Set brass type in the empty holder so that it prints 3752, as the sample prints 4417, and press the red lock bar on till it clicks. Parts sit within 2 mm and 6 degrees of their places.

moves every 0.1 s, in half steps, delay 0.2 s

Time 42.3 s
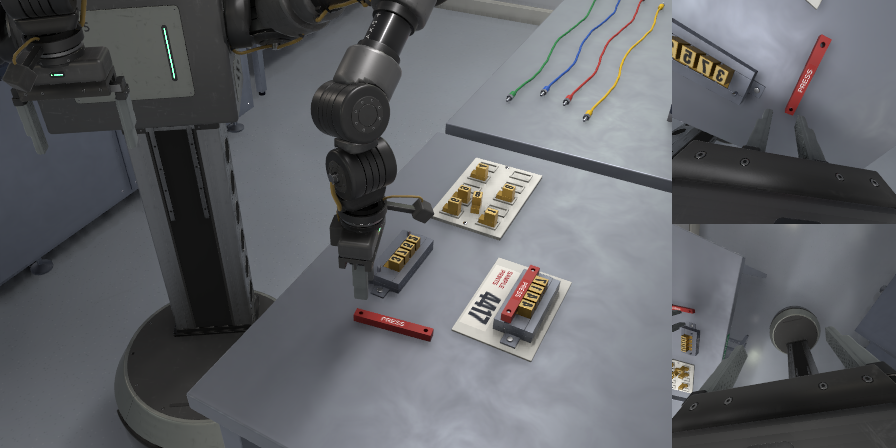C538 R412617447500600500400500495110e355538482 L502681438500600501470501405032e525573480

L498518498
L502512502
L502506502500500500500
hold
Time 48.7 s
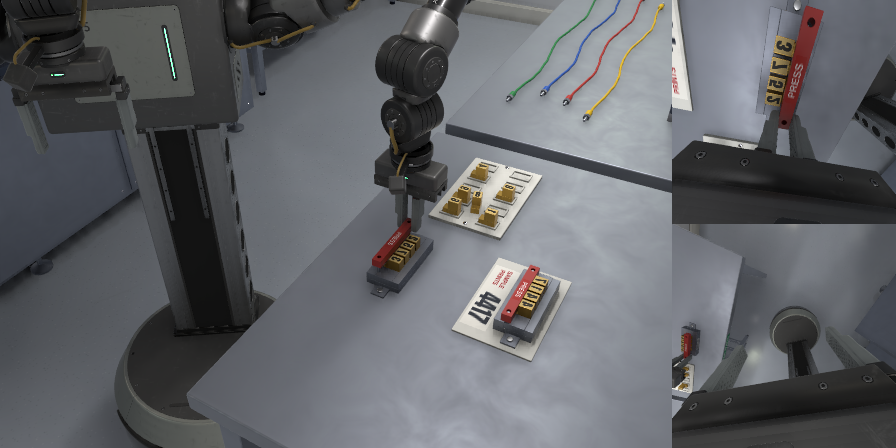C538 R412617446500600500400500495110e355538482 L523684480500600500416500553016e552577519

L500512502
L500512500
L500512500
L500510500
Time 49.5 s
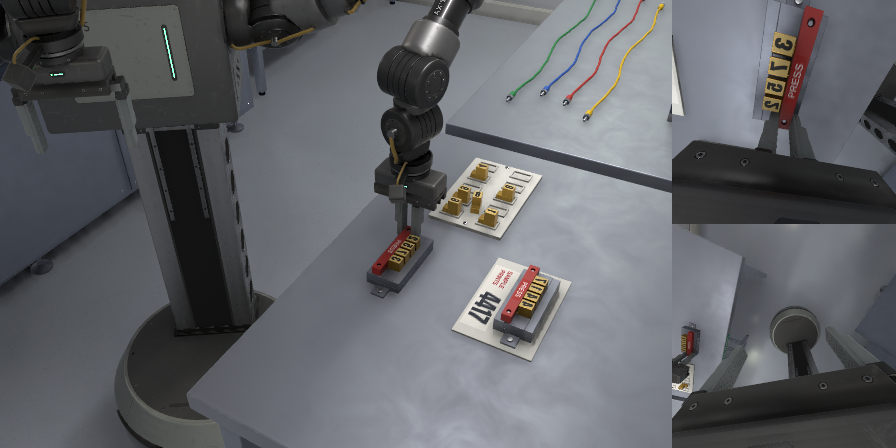C538 R411617447500600500400500495110e355538482 L523688480500600500416500553016e552579518

hold
L500502500
L500496500
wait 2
L500496500
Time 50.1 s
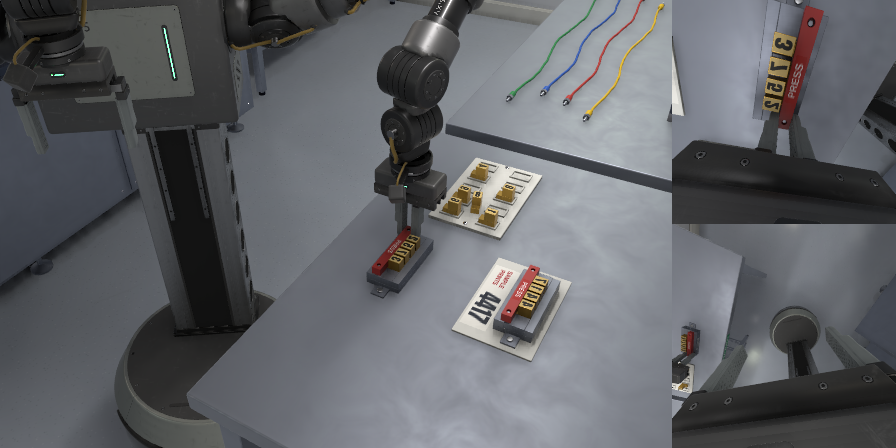C538 R412617446500600500400500495110e355538482 L523688480500600500416500554016e552579518

hold
hold
L500496500500500500515
hold
hold
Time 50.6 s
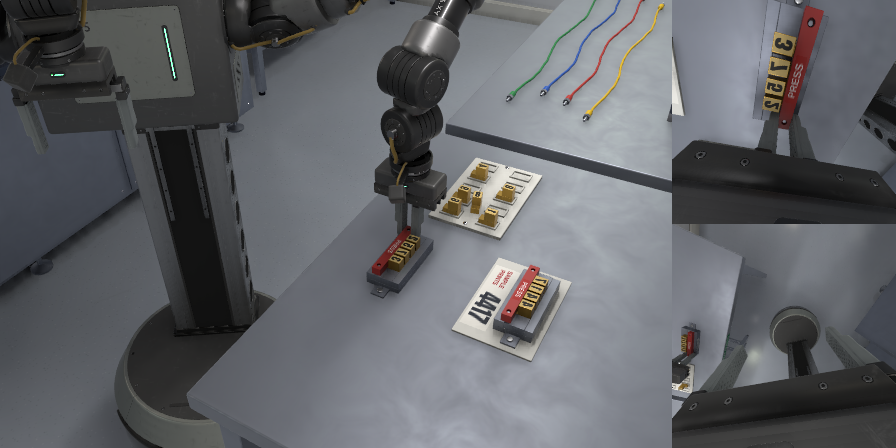C538 R412617446500600500400500495110e355538482 L523688480500600500416500554016e552579518

hold
L500490502
L500474500
L500454500
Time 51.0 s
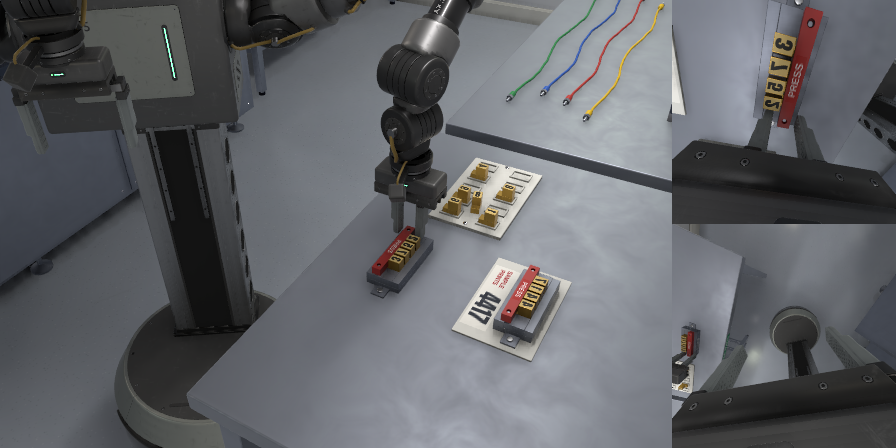C538 R412617446500600500400500495110e355538482 L523687480500600500416500554031e552578518

L498436502
L498424502
L500418500
L500422500
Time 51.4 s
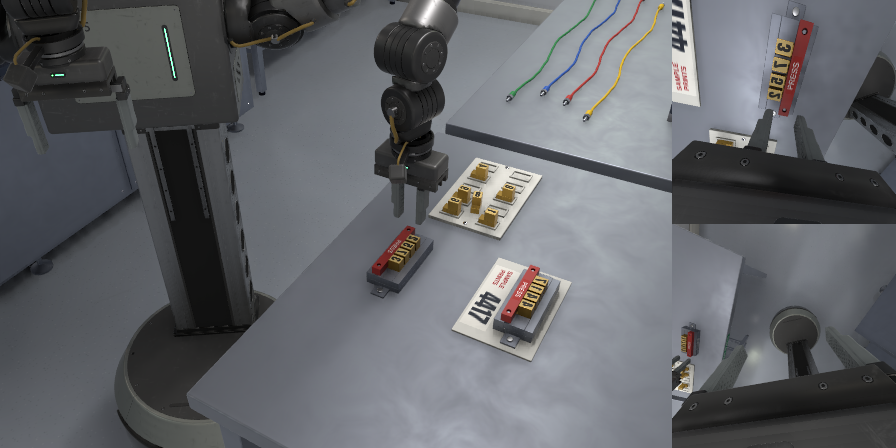C538 R412617447500600500400500495110e355538482 L523674480500600500416500554031e551571524

L500432500
L500452502
L500478500
L500496500
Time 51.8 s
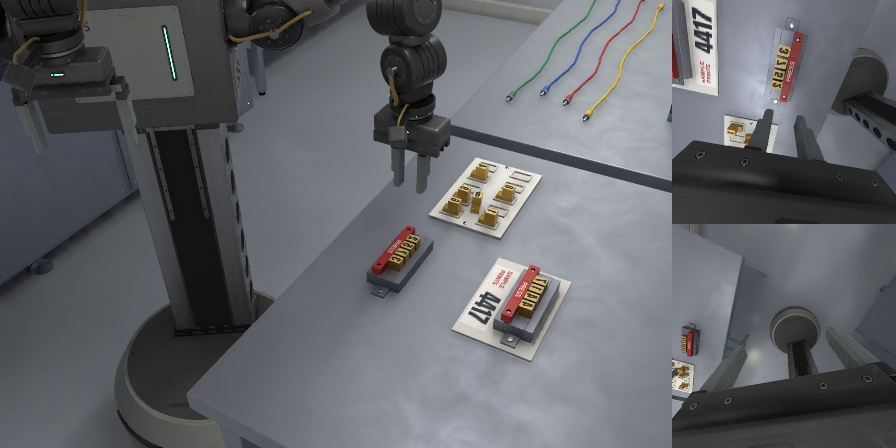C538 R412617447500600500400500495110e355538482 L523660480500600500416500553031e548563530

hold
L500500500
hold
hold
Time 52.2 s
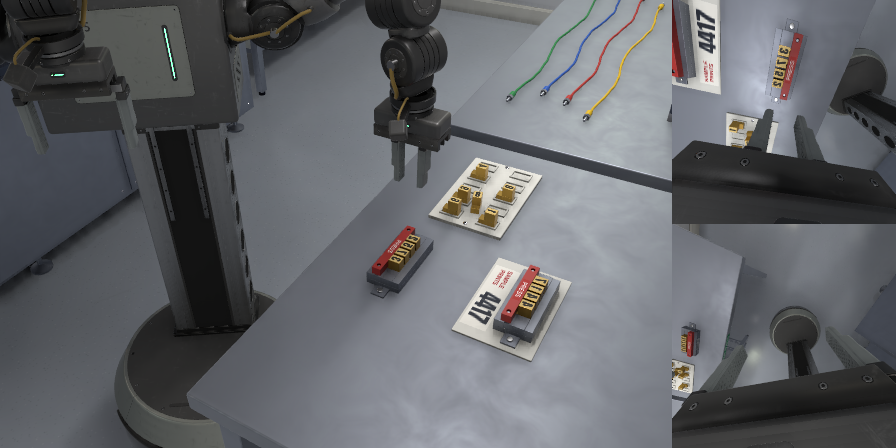C538 R412617446500600500400500495110e355538482 L523660480500600500416500554031e548563530

hold
hold
hold
hold
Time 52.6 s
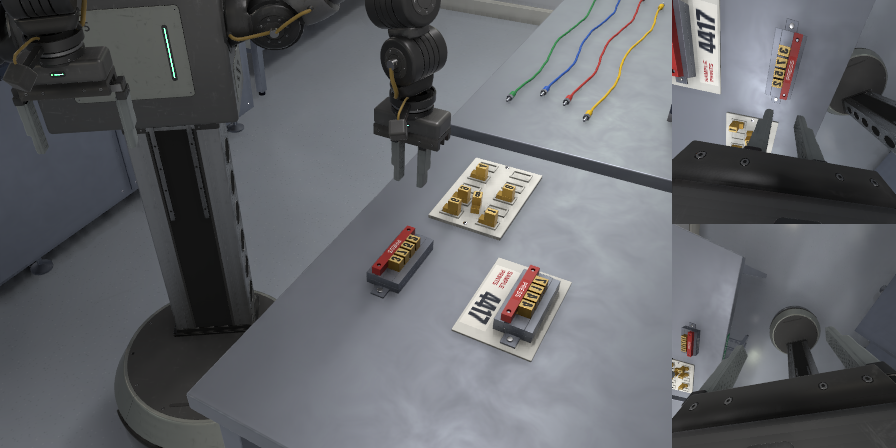C538 R412617447500600500400500495110e355538482 L523660480500600500416500554031e548563530

hold
hold
hold
hold
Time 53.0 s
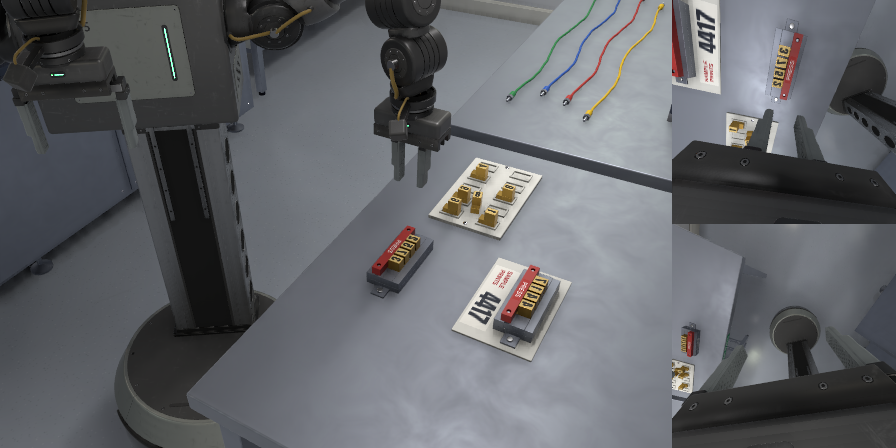C538 R412617447500600500400500495110e355538482 L523660480500600500416500554031e548563530

hold
hold
hold
hold
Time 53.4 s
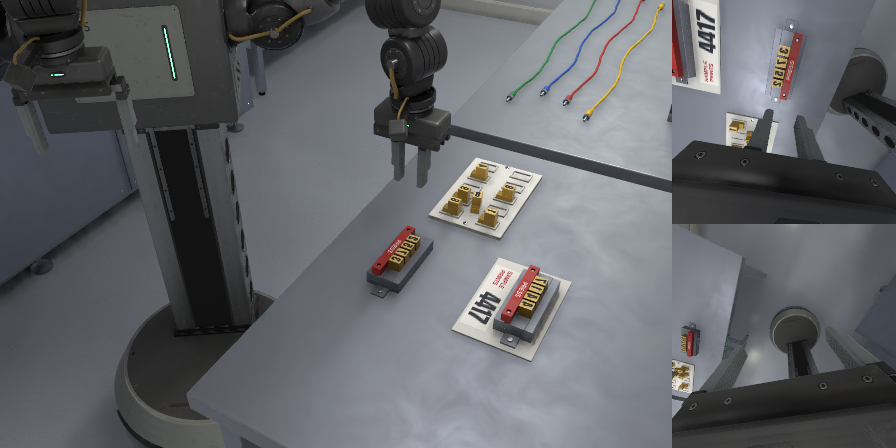C538 R412617447500600500400500495110e355538482 L523660480500600500416500554031e548563530

done
